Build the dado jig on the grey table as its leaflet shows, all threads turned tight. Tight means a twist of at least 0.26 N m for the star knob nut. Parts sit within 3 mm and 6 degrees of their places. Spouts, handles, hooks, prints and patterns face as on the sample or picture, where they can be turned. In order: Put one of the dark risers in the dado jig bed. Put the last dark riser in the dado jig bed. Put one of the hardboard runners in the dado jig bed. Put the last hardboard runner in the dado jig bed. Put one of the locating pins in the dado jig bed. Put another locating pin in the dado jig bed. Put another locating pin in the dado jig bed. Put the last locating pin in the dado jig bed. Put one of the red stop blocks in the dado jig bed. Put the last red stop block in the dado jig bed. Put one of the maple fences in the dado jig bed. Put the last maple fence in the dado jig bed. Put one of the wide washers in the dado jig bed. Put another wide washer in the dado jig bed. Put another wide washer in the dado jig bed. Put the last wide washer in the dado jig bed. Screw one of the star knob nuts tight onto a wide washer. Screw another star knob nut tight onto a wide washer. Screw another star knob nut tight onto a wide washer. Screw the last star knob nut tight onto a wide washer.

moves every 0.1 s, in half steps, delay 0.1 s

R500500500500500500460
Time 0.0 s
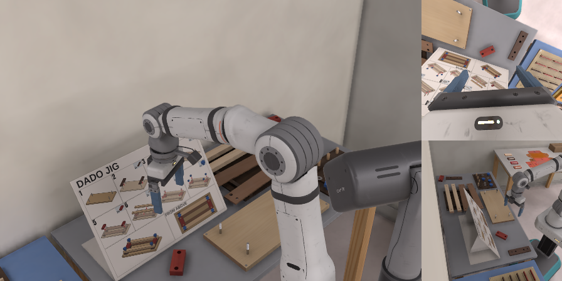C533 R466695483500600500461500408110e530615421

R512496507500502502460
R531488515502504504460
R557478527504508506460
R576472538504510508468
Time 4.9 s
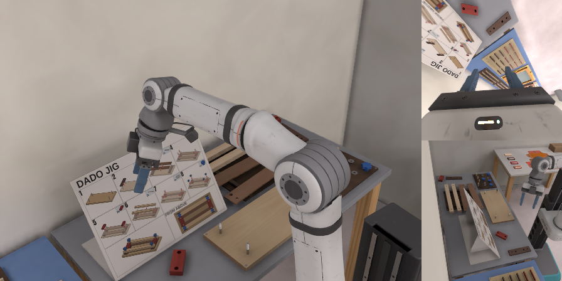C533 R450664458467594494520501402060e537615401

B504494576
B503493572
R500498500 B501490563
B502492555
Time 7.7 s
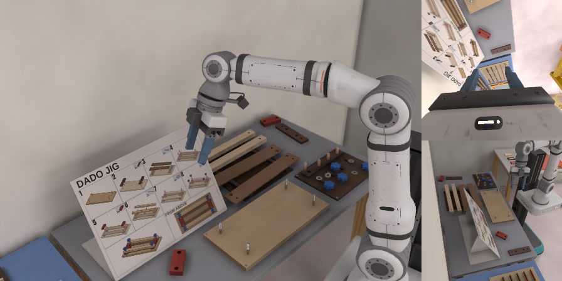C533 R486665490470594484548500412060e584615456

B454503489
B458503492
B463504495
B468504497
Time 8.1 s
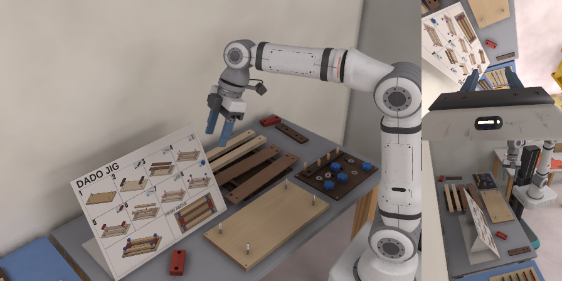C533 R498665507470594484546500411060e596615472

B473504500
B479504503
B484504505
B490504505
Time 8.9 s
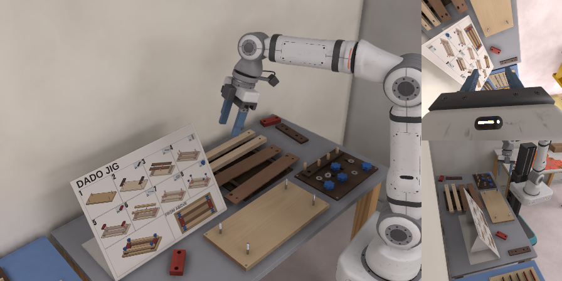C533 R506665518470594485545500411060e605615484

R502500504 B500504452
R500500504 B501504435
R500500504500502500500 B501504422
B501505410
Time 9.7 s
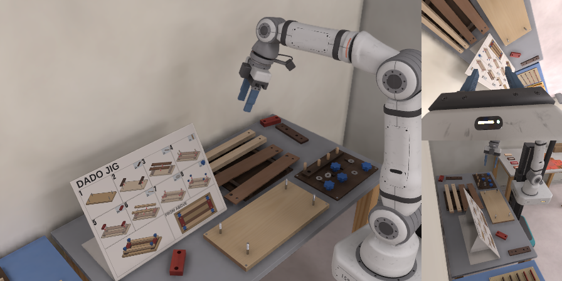C533 R519665553467594495517500401060e604615491

R506496498500500502500 B502506388
B502506389
B499510399
B499508411
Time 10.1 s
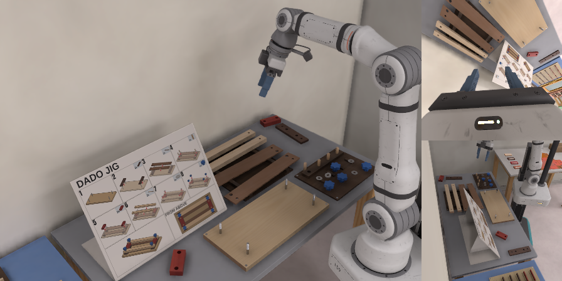C533 R536665577466594502494500400060e605615496

B501505425
B498509441
R504496494 B498509457
B499508472
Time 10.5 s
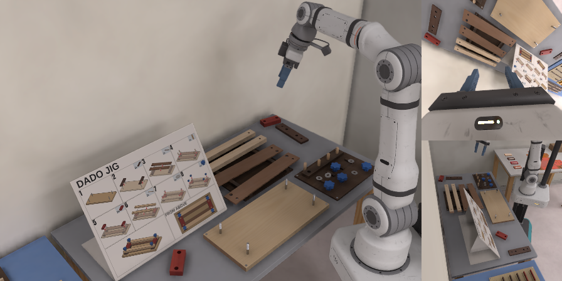C533 R551664589467594507479500402060e607615500

hold
R498502498
hold
hold
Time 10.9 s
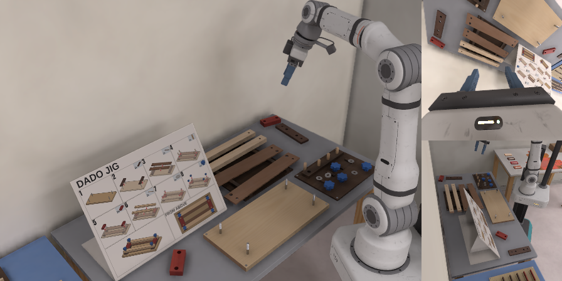C533 R553664591467594508476500403060e607614501

hold
hold
hold
R500500502
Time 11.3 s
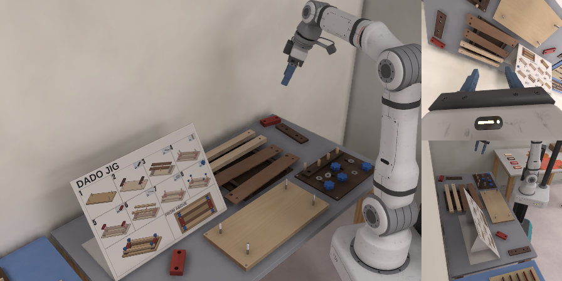C533 R553665591467594508476500403060e607614501

hold
hold
R505518516500504498494 B500500500
R510542537498510496500
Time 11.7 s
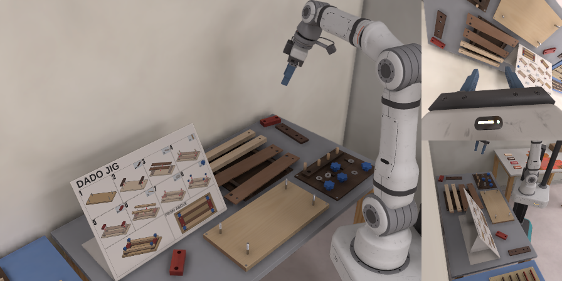C533 R553665592467594509476500403060e607614501

R513566557496514494500
R521578569496518492500
R525582573498520490500
R521584575498520490500
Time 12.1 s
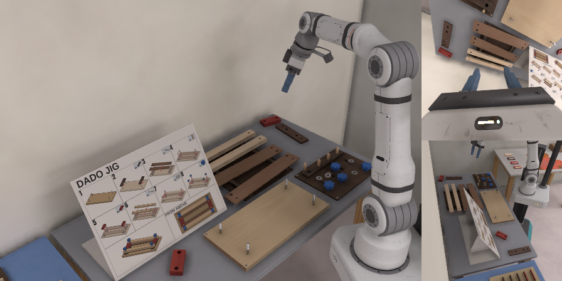C533 R557679604473596510465499406054e604616510

R521586575496520492500
R522586575496520492500
R523584573496520492500
R521584571496520492500
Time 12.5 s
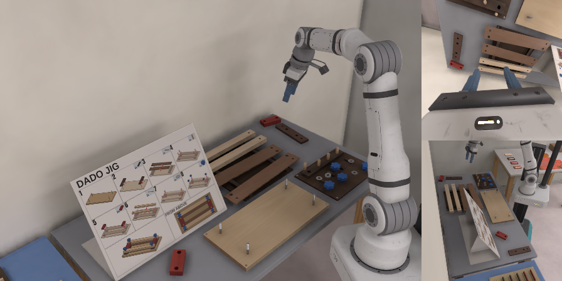C533 R561697620481598510452500412054e600622525

R521584573496520492500
R521584573494520492500
R523584573494520492500
R521586573496520492500
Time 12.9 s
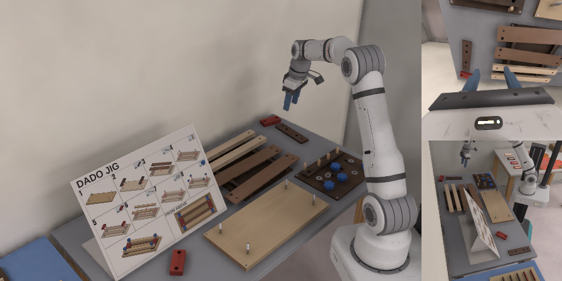C533 R566715635488599508439499421054e597631542

R521584571496520492500
R521584571494520494500
R521584571494520494500
R521588571494520494500
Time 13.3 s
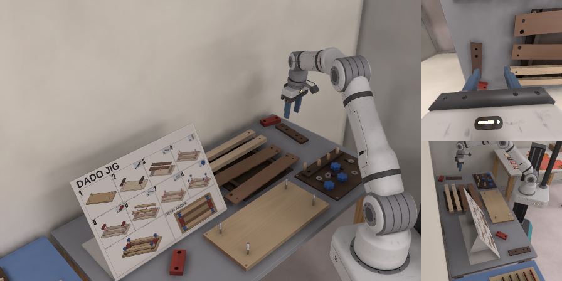C533 R570733651494600505428500431054e595646559

R519588567494518494500
R519588563494518494500
R514576547494516496500
R509560528496512498500
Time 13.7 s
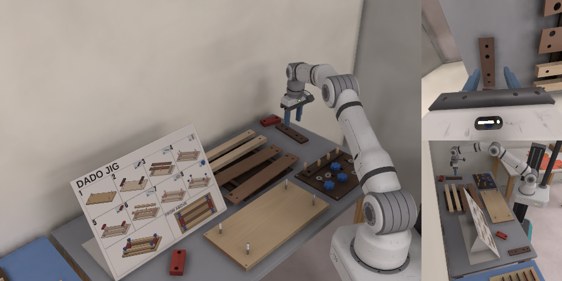C533 R574749663499600501420500440054e593668575

R503532514
hold
hold
hold
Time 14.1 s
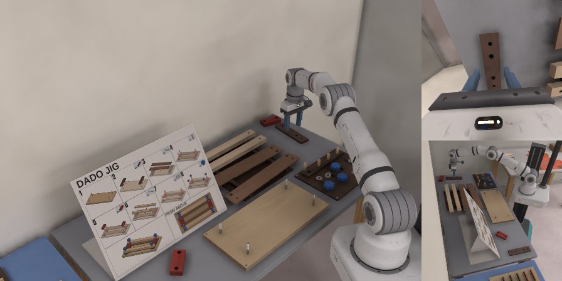C533 R575758668500600499417500444054e593678579

hold
hold
R498518500
R496536502
R496542502
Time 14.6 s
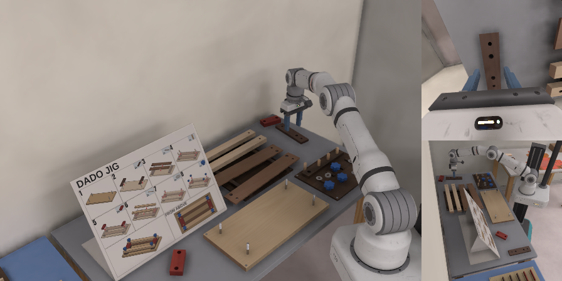C533 R575759668500600500417500444054e593678580

R498532502
R500516500
hold
hold
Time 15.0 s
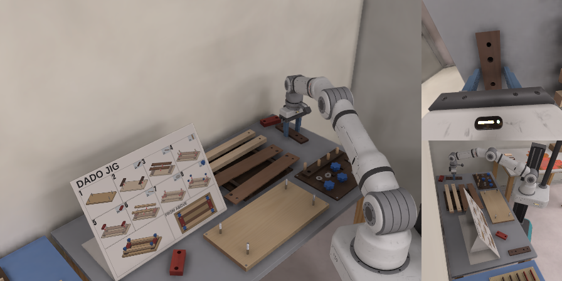C533 R574766668500600500417500444054e593682581

hold
R500500500500500500460
R500500500500500500460
R500500500500500500460
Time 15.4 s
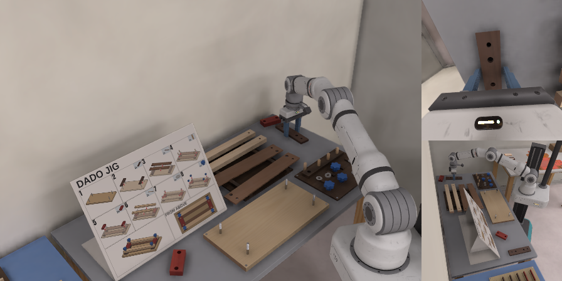C533 R574766668500600500417500444047e593682581

R500500500500500500460
R500500500500500500490
R500500500500500500490
R500488498500500500490
R498468494
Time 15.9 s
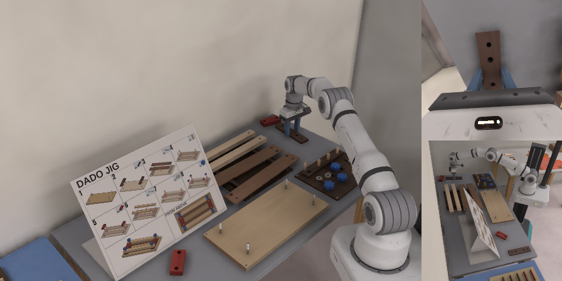C533 R574766668500600500417500444041e593682581

R497452472500498500500
R495446438
R492452412500496500500
R493464398500496500500
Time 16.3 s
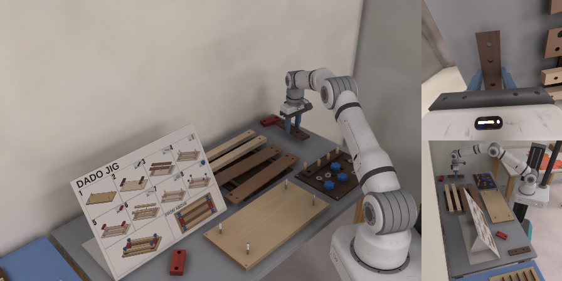C533 R573756659500600500418500443041e593670576

R493478394498496500500
R491484393498496500500
R491486393498496500500
R493486392498496500500
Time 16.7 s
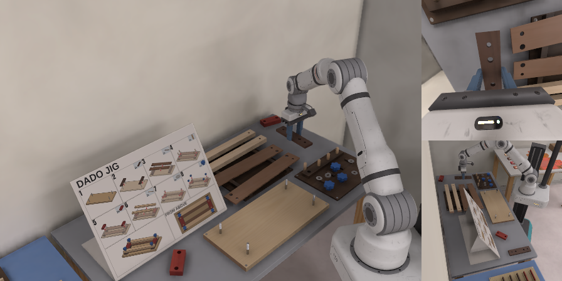C533 R572752637500600500420500440041e593648561

R491486391498496500500
R491488393500496500500
R491488393500496500500
R491488393498496500500
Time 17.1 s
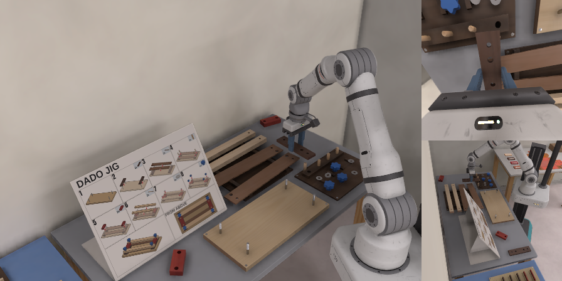C533 R570749614500600500422500438041e593635547

R491486393498496500500
R491486393498496500500
R493488392498496500500
R493488392498496500500
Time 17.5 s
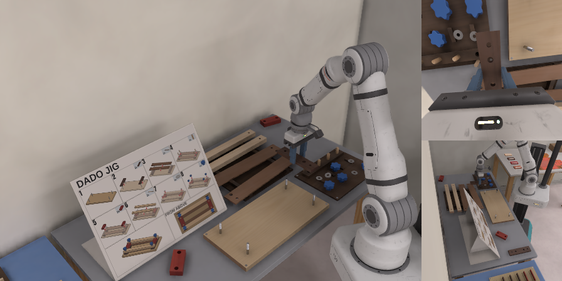C533 R568747591500600500423500436041e594625531

R491490393500496500500
R491494393500496500500
R492502406498496500500
R493512428
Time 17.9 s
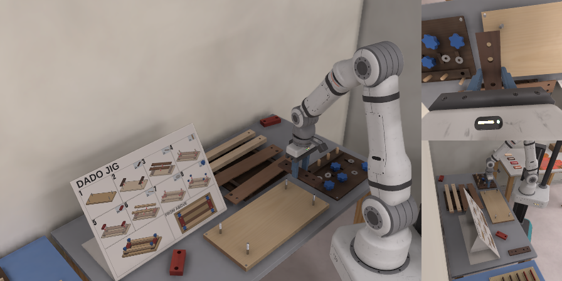C533 R567745568500600500425500433041e597619516

R496514456498498500500
R499506482
R500500496
hold
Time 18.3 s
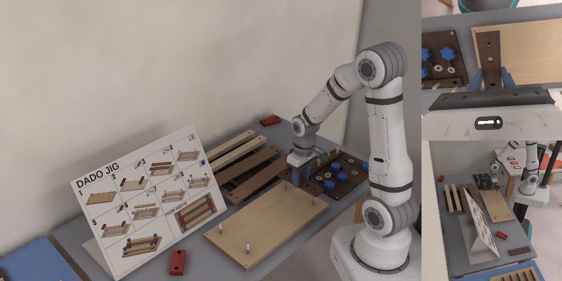C533 R566747560500600500426500432041e598617511

hold
R500502500
R500506500
R500510500
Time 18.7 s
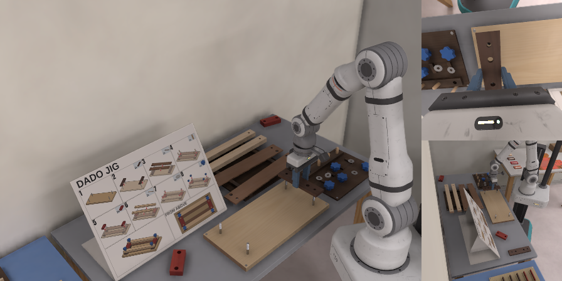C533 R566748560500600499426500432041e598617511

R500512500
R500512500
R500512500
R500512500
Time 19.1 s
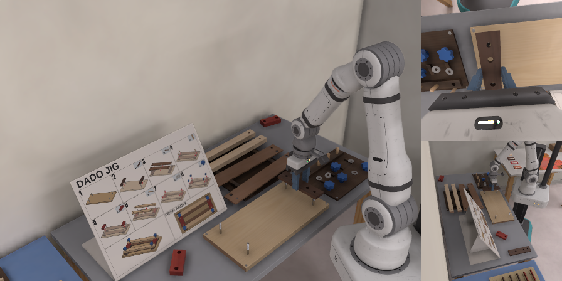C533 R566750560500600499426500432041e596618513

R500500500
hold
hold
hold
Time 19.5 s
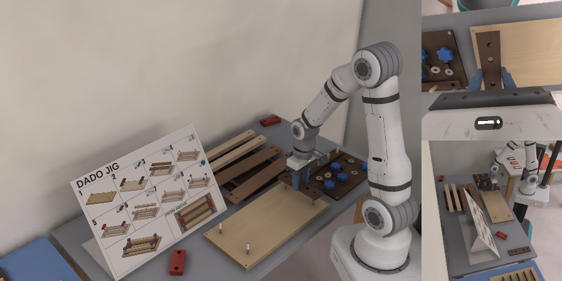C533 R566750560500600499426500433041e596618513

hold
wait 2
R498500498
R496502498
R498502500
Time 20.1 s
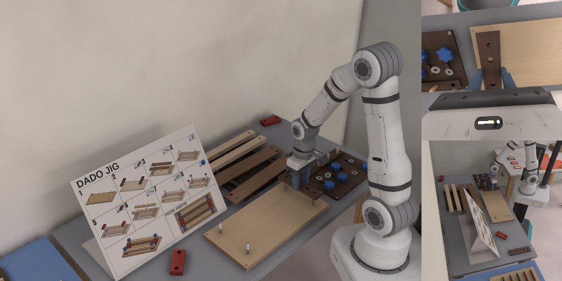C533 R566751560500600500426500433041e596618513

R502502502
R500500498
R498500496
R500500498
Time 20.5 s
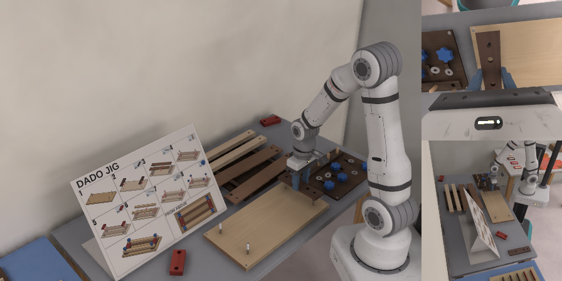C533 R566751560500600499426500433041e596618514

R502500500
hold
R498498500
hold
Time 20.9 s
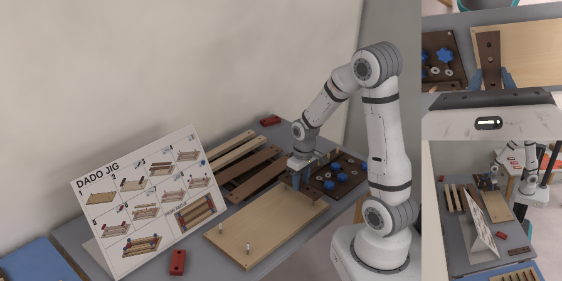C533 R566751560500600499426500432041e596618514

hold
hold
R500502500
R500508500
R500510500
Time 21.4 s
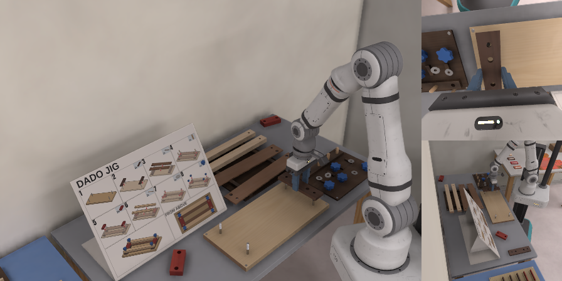C533 R566751560500600499426500433041e596618514

R500512500
R500512498
R500512500
R500510500
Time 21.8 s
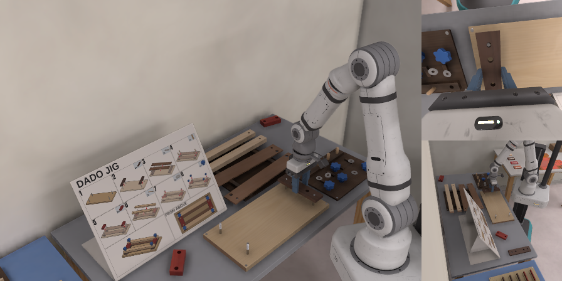C533 R566753560500600499426500433041e595619516

R500510500
R500512500
R500512500
R500512500
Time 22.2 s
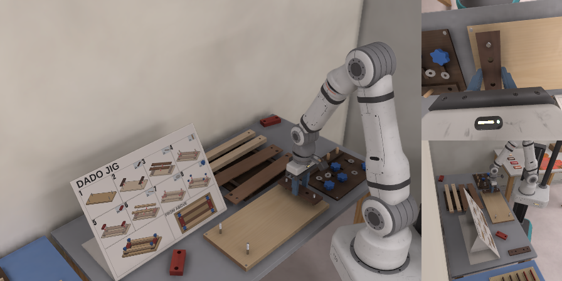C533 R566756560500600499426500432041e593620518

R500512498
R500516498
R500498500498500498500
hold
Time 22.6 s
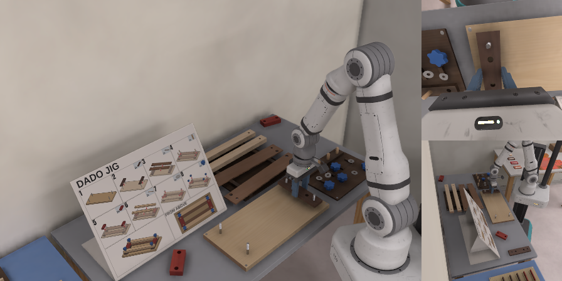C533 R566757560499600501426500432041e593620519

hold
hold
hold
hold
